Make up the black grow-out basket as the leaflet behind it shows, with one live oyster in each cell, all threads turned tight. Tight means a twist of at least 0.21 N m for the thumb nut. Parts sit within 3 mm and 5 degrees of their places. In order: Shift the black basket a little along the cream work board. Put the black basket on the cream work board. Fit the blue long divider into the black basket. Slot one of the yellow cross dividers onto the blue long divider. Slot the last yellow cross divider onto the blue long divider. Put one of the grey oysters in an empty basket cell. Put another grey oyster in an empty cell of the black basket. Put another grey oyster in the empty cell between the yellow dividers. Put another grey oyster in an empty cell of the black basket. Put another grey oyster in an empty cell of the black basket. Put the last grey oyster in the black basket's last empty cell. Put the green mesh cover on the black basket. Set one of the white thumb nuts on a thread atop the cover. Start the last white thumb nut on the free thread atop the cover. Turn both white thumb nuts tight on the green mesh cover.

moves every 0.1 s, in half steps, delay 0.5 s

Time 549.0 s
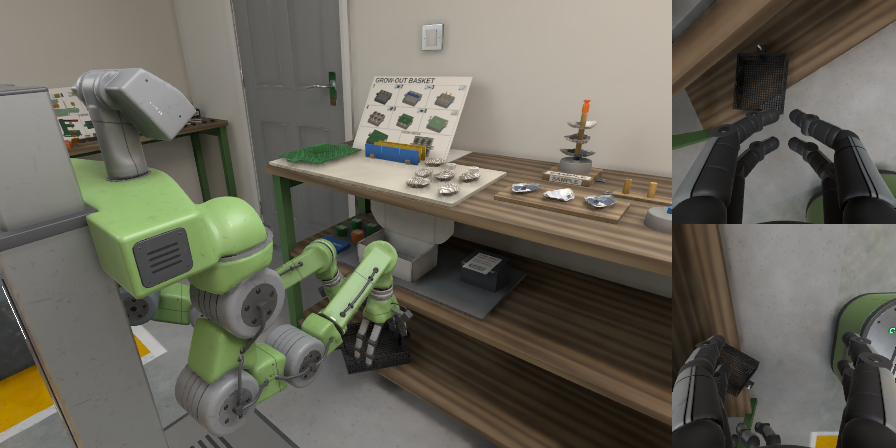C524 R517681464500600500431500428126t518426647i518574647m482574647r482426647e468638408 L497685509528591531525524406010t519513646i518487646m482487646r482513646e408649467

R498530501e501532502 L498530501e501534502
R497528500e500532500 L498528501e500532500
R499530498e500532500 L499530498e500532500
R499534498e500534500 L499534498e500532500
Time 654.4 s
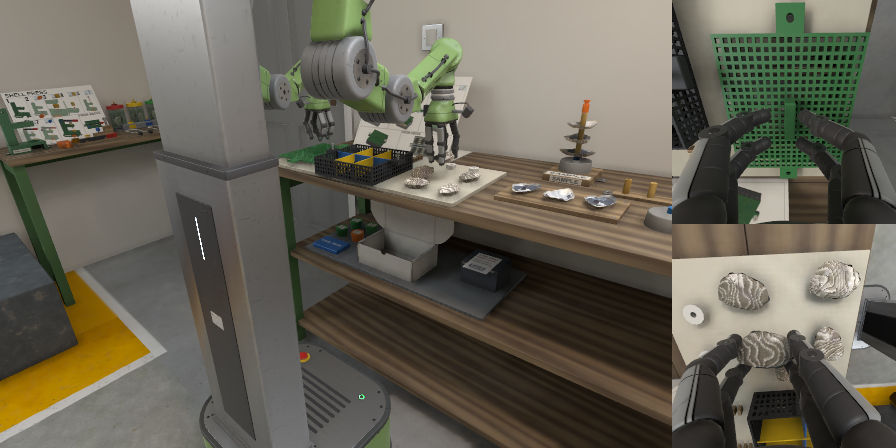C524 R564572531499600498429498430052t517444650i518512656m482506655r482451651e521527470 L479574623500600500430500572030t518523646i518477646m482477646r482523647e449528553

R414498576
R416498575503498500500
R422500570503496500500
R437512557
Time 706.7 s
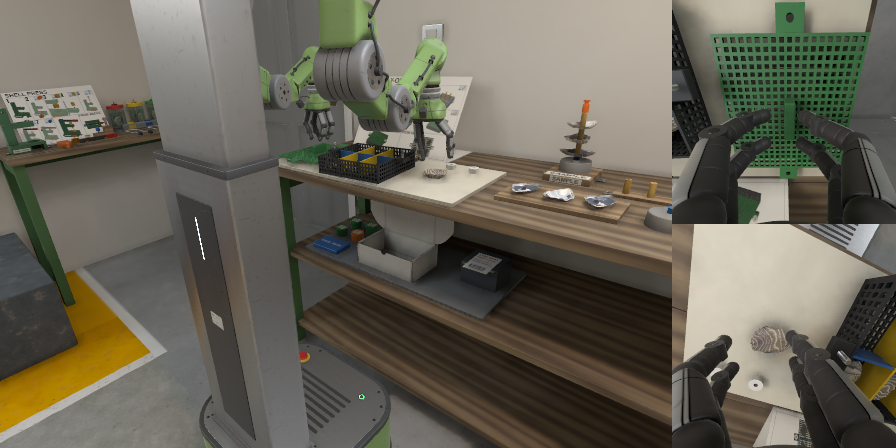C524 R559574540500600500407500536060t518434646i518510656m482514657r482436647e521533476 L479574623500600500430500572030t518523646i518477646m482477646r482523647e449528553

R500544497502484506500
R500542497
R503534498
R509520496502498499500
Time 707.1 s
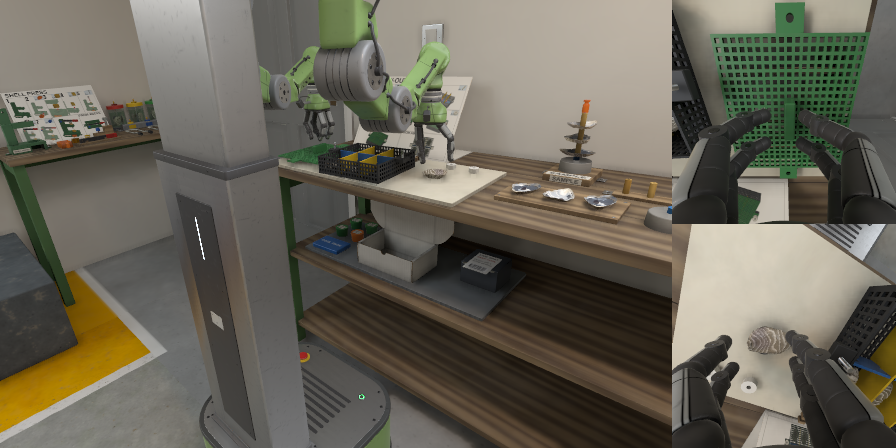C524 R559577540497600500403497526060t518434646i518510656m482514657r482436647e522534476 L479574623500600500430500572030t518523646i518477646m482477646r482523647e449528553

R514506495
hold
hold
hold
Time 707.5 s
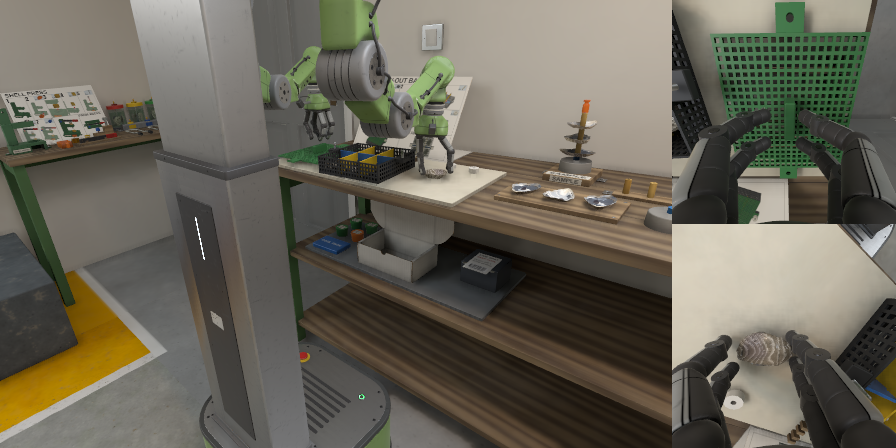C524 R559586540493600501402493516060t518434646i518510656m482514657r482436647e523536476 L479574623500600500430500572030t518523646i518477646m482477646r482523647e449528553

hold
Rt500505501r500503501
hold
Rt500505501r500503501
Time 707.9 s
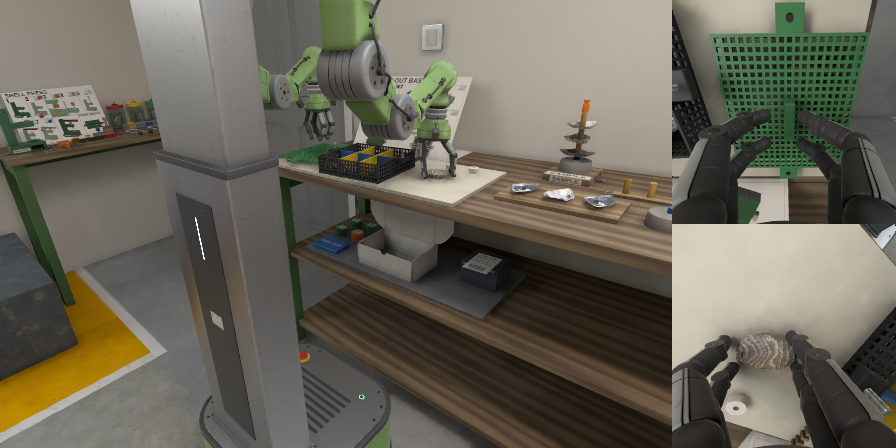C524 R561588540493600501401493516060t518434646i518510656m482514657r482436647e523537476 L479574623500600500430500572030t518523646i518477646m482477646r482523647e449528553

Rt500505501r500503501
Rt500505501r500503501
Rt500505501r500503501
Rt500505501r500503501
Rt500505501r500503501
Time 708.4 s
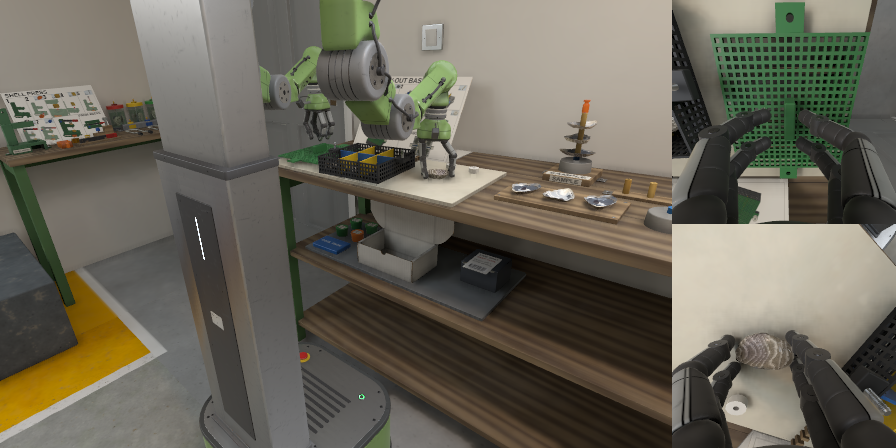C524 R561588540493600501401493516055t518438647i518510656m482514657r482438648e523537476 L479574623500600500430500572030t518523646i518477646m482477646r482523647e449528553

Rt501505501r500503501
Rt501506500r500503501
Rr500503500
Rt500503500r500503500
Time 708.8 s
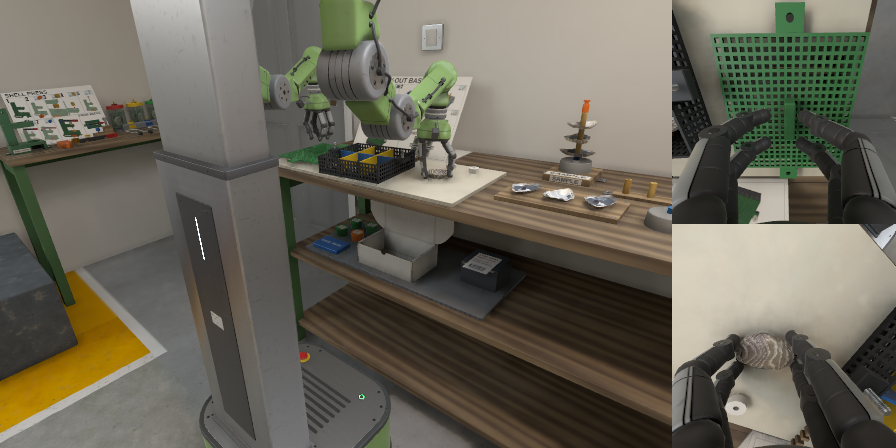C524 R561588540493600501401493516050t518444648i518510656m482514657r482441649e523537476 L479574623500600500430500572030t518523646i518477646m482477646r482523647e449528553

Rr500503500
Rt500501500m501498500r500503500
Rm501498500r500503500
hold
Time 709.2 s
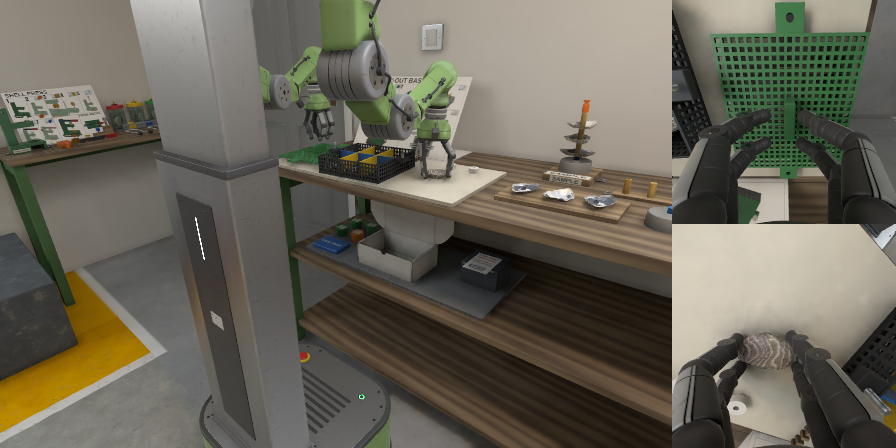C524 R561587540493600501401493516046t519448649i518510656m482515657r482445650e523537476 L479574623500600500430500572030t518523646i518477646m482477646r482523647e449528553

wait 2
R500484497
R500466497499500498500
R499444498499500496500
R494428499500498493500
R483414500499490491500
R467414502497478492500
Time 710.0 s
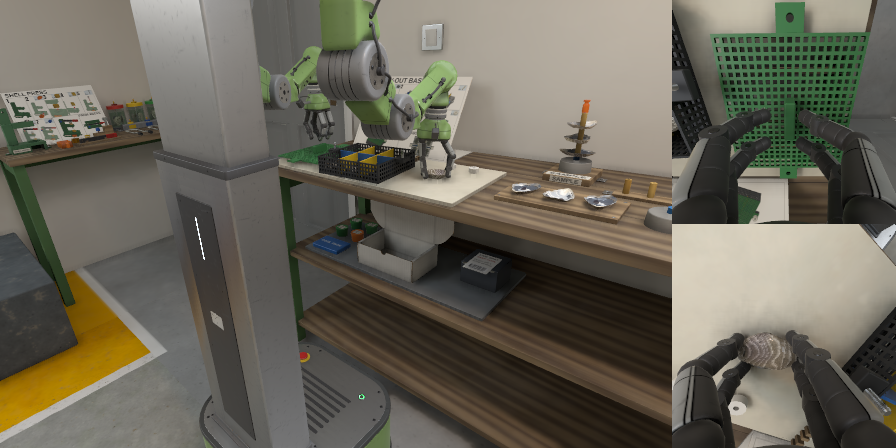C524 R561588540493600501401493516046t519448648i518510656m482515657r482450650e523537476 L479574623500600500430500572030t518523646i518477646m482477646r482523647e449528553

R439444507499454496500
R411478509499434498500
R398496511498426501500
R398500511498426501500
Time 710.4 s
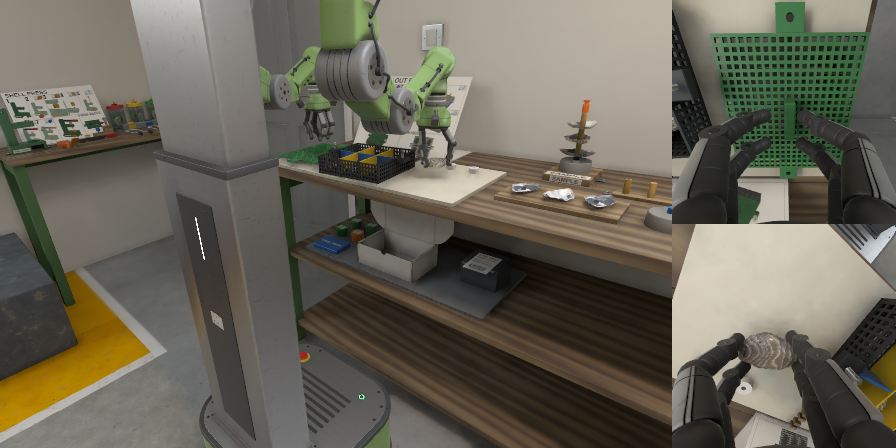C524 R561579540496600501401496516046t519448648i518510656m482515657r482450650e523534476 L479574623500600500430500572030t518523646i518477646m482477646r482523647e449528553

R401500509501428502500
R407502507501432502500
R426512506501446502500
R449524504500462503500
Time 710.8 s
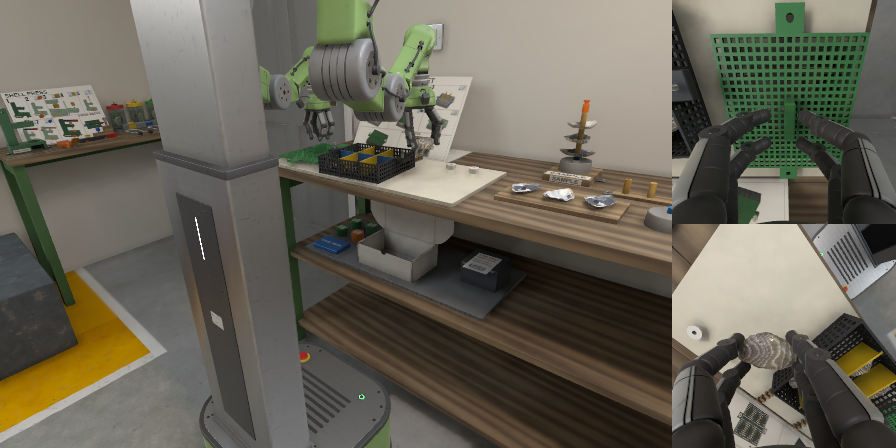C524 R549565542501600500401501484046t519448648i518510656m482515657r482450650e517527475 L479574623500600500430500572030t518523646i518477646m482477646r482523647e449528553

R474528501501480502500
R492524499
R499514498
R502502499500502500500
